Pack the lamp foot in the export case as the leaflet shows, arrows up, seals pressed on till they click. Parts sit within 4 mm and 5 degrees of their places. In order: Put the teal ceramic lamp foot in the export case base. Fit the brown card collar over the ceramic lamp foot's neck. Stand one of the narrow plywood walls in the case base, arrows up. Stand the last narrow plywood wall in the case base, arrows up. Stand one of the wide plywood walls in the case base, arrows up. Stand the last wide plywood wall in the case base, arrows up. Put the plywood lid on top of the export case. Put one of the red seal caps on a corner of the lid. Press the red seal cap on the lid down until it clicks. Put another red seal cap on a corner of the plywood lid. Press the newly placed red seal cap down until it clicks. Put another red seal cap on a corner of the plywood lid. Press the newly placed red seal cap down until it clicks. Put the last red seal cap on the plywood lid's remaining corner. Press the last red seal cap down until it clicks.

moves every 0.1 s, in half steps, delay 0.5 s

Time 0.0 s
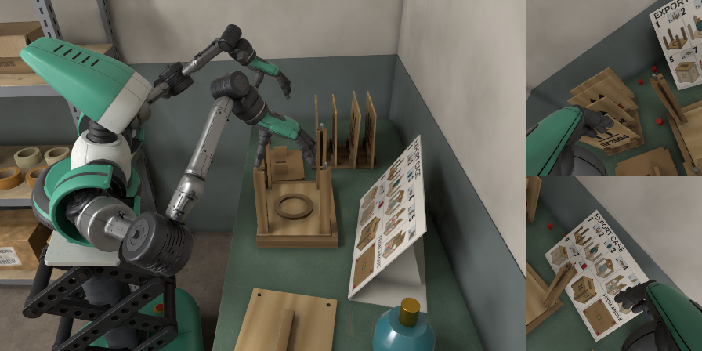C534 R506630458500600500598500519096t515488623i521606624m504606625r487607622l472604602e448628391 L500641566500600500402500481096t515512623i521394624m504394625r487393622l472396602e419638608

hold
R498492501 L498492501
R496480499e503492503 L496478499e506498492
R495464497499500498500e502482506 L496464499499500498500e507490488
R496452499501500498500e500470508 L496452499501500498500e506480484
R496450499e501466510 L496450499e507476481
R498454501e496462507 L499454498e501470483
R500460500e493460504 L500460500e496468487
R500458500e493458504 L500458500e496464487
R500458500e493460504 L500460500e497466488
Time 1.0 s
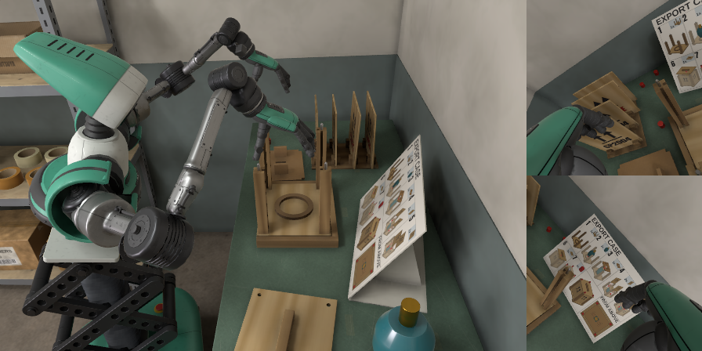C534 R506622458501600500598499519096t515488623i521606624m504606625r487607622l472604602e449625392 L499633566501600500402501481096t515512623i521394624m504394625r487393622l472396602e421635606

R500468500e493466504 L500468500e495472491
R502470501e495468504 L502470501e495474491
R502468501e495466504 L502466499e497472488
R500466500e495464504 L500466500e498472486
R500462500e493460504 L500462500e498470486
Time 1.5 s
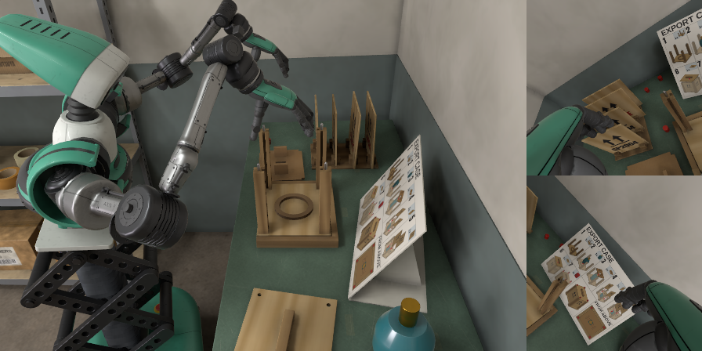C534 R505610457501600501598499519096t515488623i521606624m504606625r487607622l472604602e447613394 L499621566501600500402501481096t515512623i521394624m504394625r487393622l472396602e421626602

R502464499e495462505 L502464499e499472484
R502476499499500502500e494468502 L502476501e498478486
R504490501 L504492501501500502500e501494487
Le506504490
R502504499
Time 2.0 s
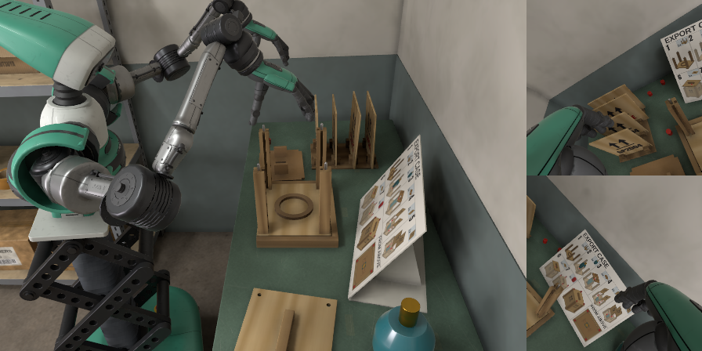C534 R506600458501600500598499519096t515488623i521606624m504606625r487607622l472604602e445604395 L499611566501600500402501481096t515512623i521394624m504394625r487393622l472396602e420618598

hold
hold
hold
hold
Ri501500500r500489501l500498501
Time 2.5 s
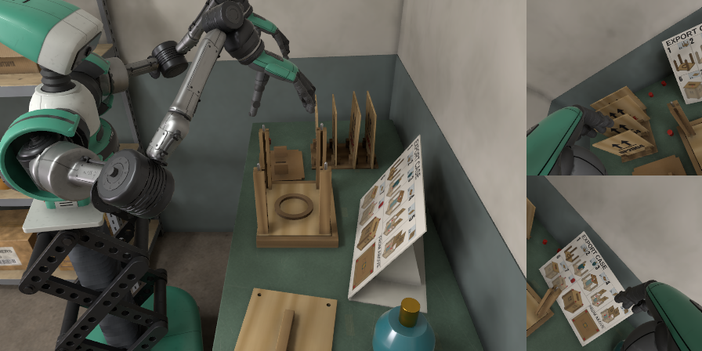C534 R506598458500600500598500519096t515488623i521606624m504606625r487607622l472604602e445599395 L500609566500600500402500481096t515512623i521394624m504394625r487393622l472396602e420616595

Ri502500500m501500500r500458494l502476507
Rm502500500r502436467l506446496
Ri502500500m502500500r503449447l507439468
Rr502476456l504462454
Rl502488463
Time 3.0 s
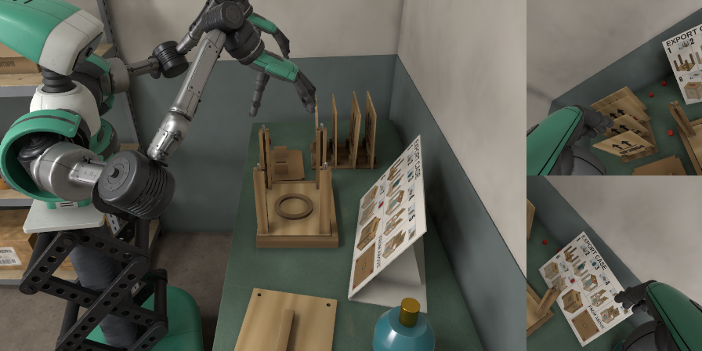C534 R506598458500600500598500519096t515488623i521606624m504606625r487604622l472604603e445599395 L500609566500600500402500481096t515512623i521394624m504394625r487393622l472396602e420616595

Rl500500483
Rr500501495l501500494
Rr500500498 B502501499
Rr500500498 B506504495
Rr500500498 B512508490
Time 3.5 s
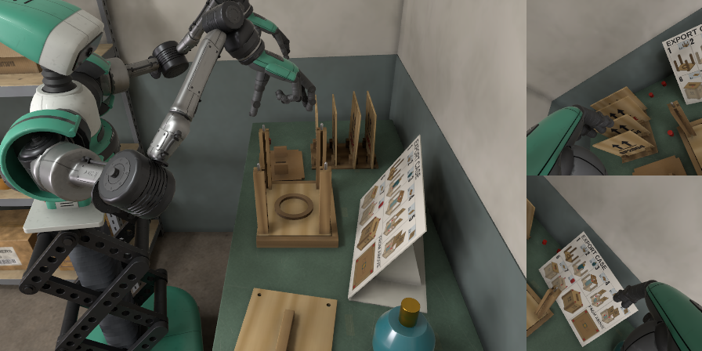C534 R506598458500600500598500519096t515488623i524605624m506606625r490540571l478539565e445599395 L500609566500600500402500481096t515512623i521394624m504394625r487393622l472396602e420616595

Rr500500498 B518513485
B524516482
B528519478
B531521475
B534523472
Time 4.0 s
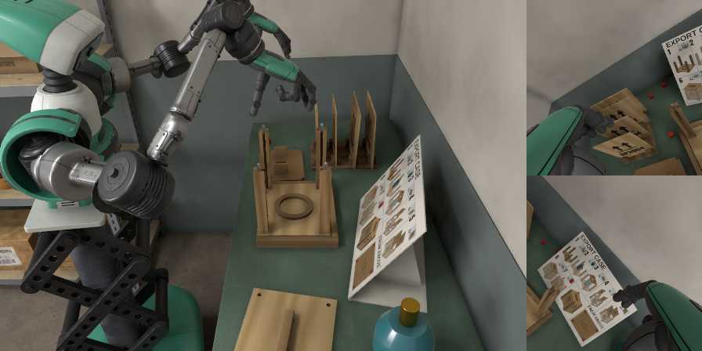C534 R507597457500600500599500517096t515488623i524605624m506606625r490540567l479539559e445599396 L503608565501600501402501483096t515512623i521394624m504394625r487393622l472396602e424616597

B536524471
B537524471
B537524471
B536523472
B533522474
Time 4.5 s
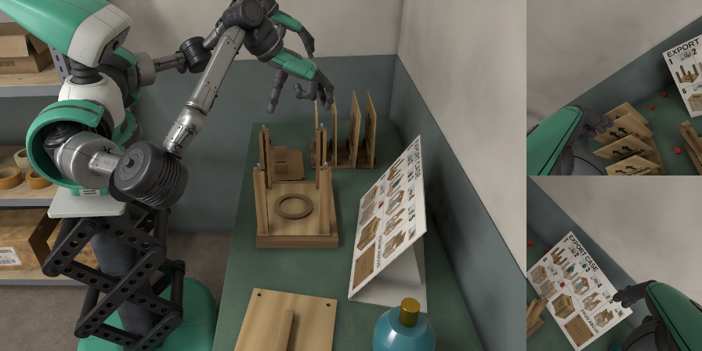C534 R518598459500600500600500509096t515488623i524605624m506606625r490540566l479539559e450599403 L523609567500600500400500491096t515512623i521394624m504394625r487393622l472396602e447616604

B529519477
B525516480
B520513484
B514510488
B508506493
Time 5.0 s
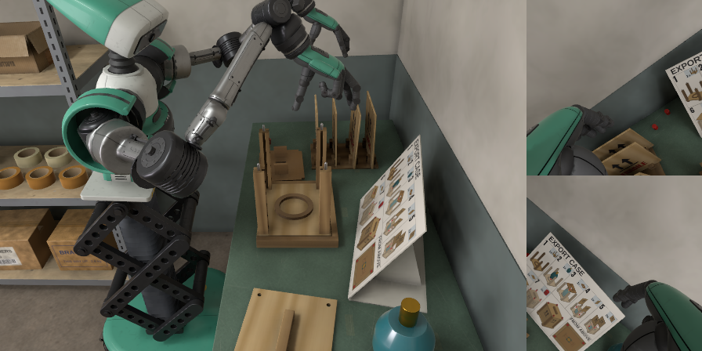C534 R532598459500600500600500498096t515488623i524605624m506606625r490540566l479539559e458599410 L548609566500600500400500502096t515512623i521394624m504394625r487393622l472396602e476616611

hold
hold
hold
hold
R502500501
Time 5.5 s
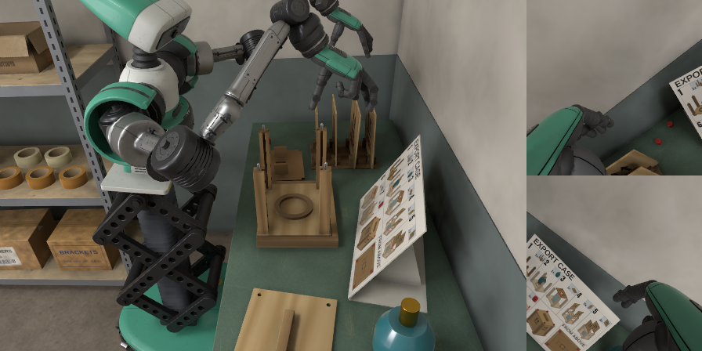C534 R538598458500600500600500492096t515488623i524605624m506606625r490540566l479539559e462599413 L561609564500600500400500508096t515512623i521394624m504394625r487393622l472396602e491616613

hold
hold
hold
R504512484500504500500t500501500i500497501m500499500
R512530468500506500500t500506501i500490501m500493500
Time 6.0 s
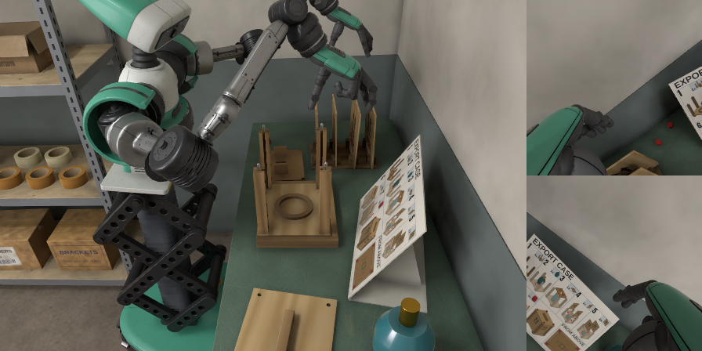C534 R538598457500600500600500492096t515488623i524605624m506606625r490540566l479539559e462599413 L560609563500600500400500508096t515512623i521394624m504394625r487393622l472396602e491616613

R518548447500510500500t500512501i500486501m500488500
R523562433500514500500t500514501i500488500m500488500
R527568426500516500500t500512500i500490500m500488500
R526568424500516500500t500506500i500496500m500490500
R527568426500516500500t500506500i500496500m500495500
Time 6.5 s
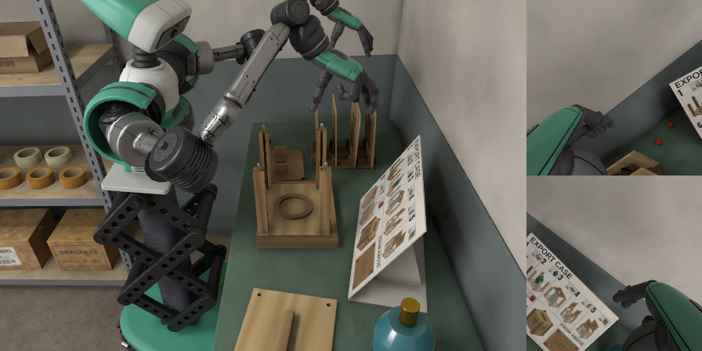C534 R539601454500600500599500490096t515490623i524601625m506604625r490540566l479539559e460601412 L560609564500600500400500508096t515512623i521394624m504394625r487393622l472396602e491616613

R527570426499516498500t500505500i500499500m500499500
R527568426499516498500t501515500i499494500m500496500r500501498l500501499
R525568426500516500500t500503500i500499500m500498500r500501500l500501500
R527568426500516500500t500498500l500500501
R527568426498516499500r500500501
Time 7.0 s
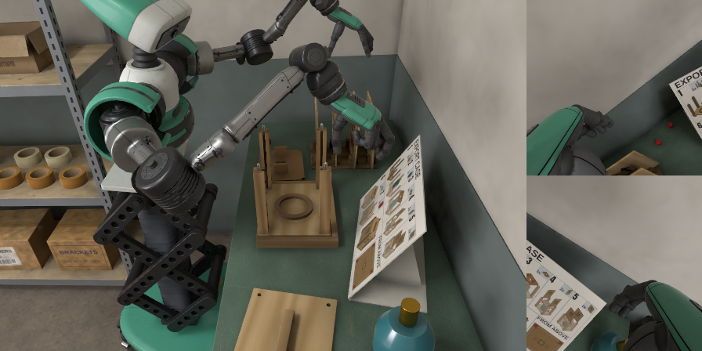C534 R546619435499600500597501476066t515506624i524587626m506587625r490540566l479539559e454608407 L560609564500600500400500508096t515512623i521394624m504394625r487393622l472396602e491616613

R527568426498516499500
R527570426500516500500t500498500
R527570426500516500500
R527568428499516498500
R527568428499516498500
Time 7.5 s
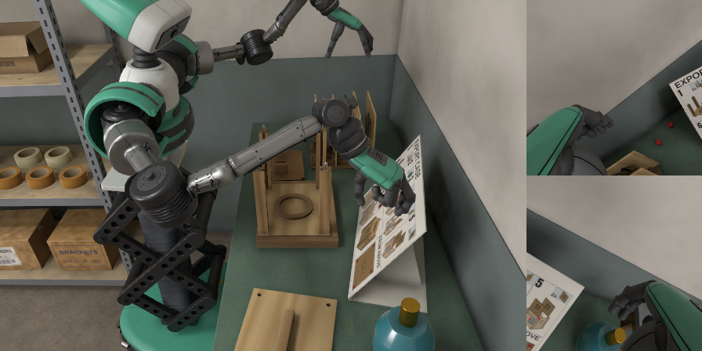C534 R554638414500600500592500462059t515510624i524585626m506585625r490541566l479539560e451614405 L560609564500600500400500508096t515512623i521394624m504394625r487393622l472396602e491616613

R524566433499514498500
R518554453499510498500
R511538474499506498500
R505520488
hold
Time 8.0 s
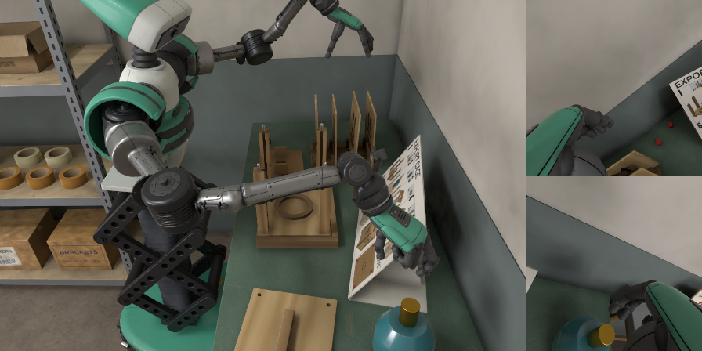C534 R561657393500600500585501448061t515508624i524585626m506585625r490540566l479539560e456618408 L560609564500600500400500508096t515512623i521394624m504394625r487393622l472396602e491616613

hold
hold
hold
hold
hold
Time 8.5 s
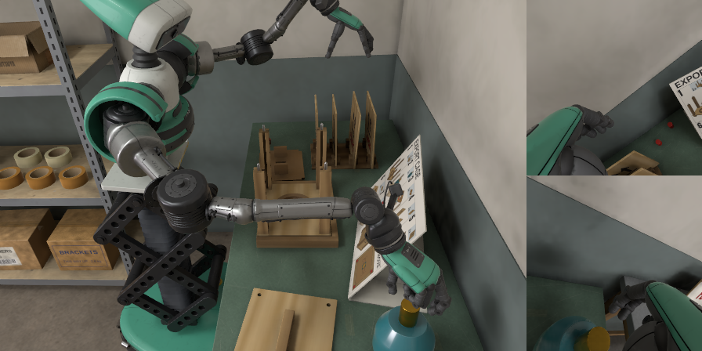C534 R564666386500600500583500444061t515508624i524585626m506585625r490540566l479539560e459621411 L560609564500600500400500508096t515512623i521394624m504394625r487393622l472396602e491616613

hold
R501512502t500505500i500496500m500495500
R501530504
R501546502i500496500m500495500
R500552500501502502500t500504500i500495500m500495500
R498546501t500504500i500495500m500495500
R499534502t500504500i500495500m500495500
R498518501t500504500i500494500m500495500
R500506500t500504500i500494500m500495500
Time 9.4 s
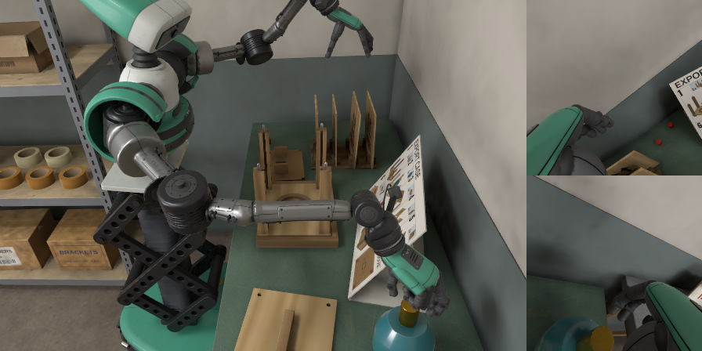C534 R565670386500600500583500444054t515512624i524582626m506581625r490540566l479539560e459623411 L560609564500600500400500508096t515512623i521394624m504394625r487393622l472396602e491616613

Rt500504500i500494500m500495500
Rt500504500i500494500m500495500
Rt500504500i500494500m500495500
Rt500505500i500494500m500495500
Rt500501500i500498500m500499500
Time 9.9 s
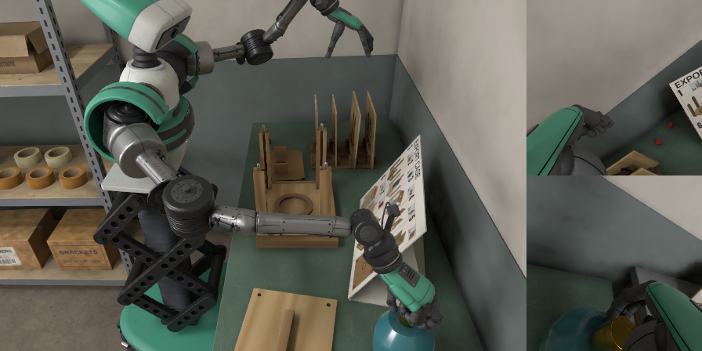C534 R564680386500600500582501443041t515518625i524574626m506573625r490540566l479539560e460626412 L560609564500600500400500508096t515512623i521394624m504394625r487393622l472396602e491616613

Rt501513497i499493498m500494498r500500498l500500498
Rt502526492i498487495m500489495r500500497
Rt503534488i497482494m500484493l501500497
Ri497482494r500500497l501501497
Rt503533488i497481494m499483493r500500497
R498494501r500500497l501501498
R497478505r500500497l500500498
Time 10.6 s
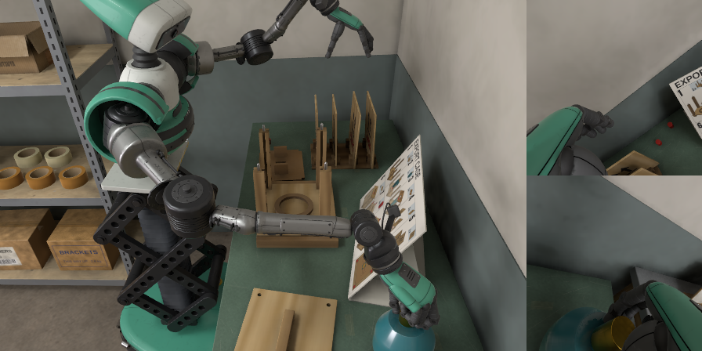C534 R565680386500600500582501443028t515524624i524567625m506567625r490540564l478539558e460626412 L560609564500600500400500508096t515512623i521394624m504394625r487393622l472396602e491616613

R495456512499498498500
R489424528499496498500r500501497l500500498
R479398543500496500500
R476392553500494500500r500501498l500501498
R476396553500494500500
R477400552500494500500r500501498
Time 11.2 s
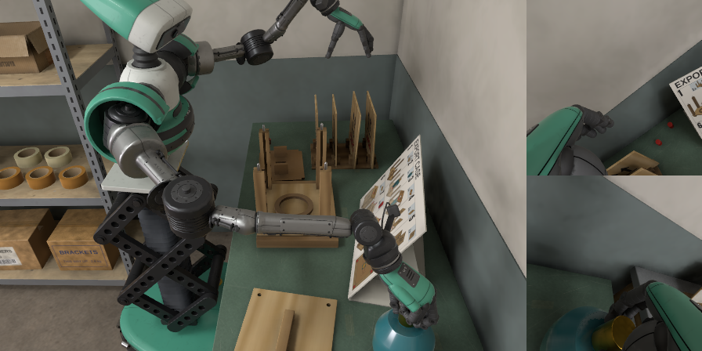C534 R564678387499600500582501443027t515524624i523567626m505566625r490540560l479540554e459625411 L560609563500600500400500508096t515512623i521394624m504394625r487393622l472396602e491616613

R477400552500494500500
R477400552
R477398552501496502500r499501499l500501499
R476398553501494502500
R476402555502494499500
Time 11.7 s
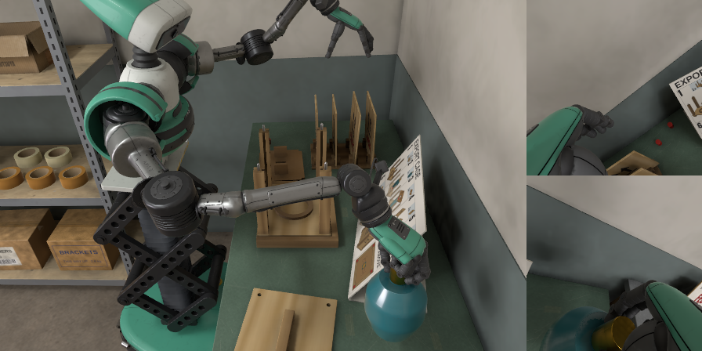C534 R559654399500600500585500447027t515524624i523567626m505566625r490541557l478541552e453617406 L560609564500600500400500508096t515512623i521394624m504394625r487393622l472396602e491616613

R476408561502494499500
R474412568500494500500
R471420575500492500500e513470511
R471430581501492502500e514468513
R469440588501492502500e521478517
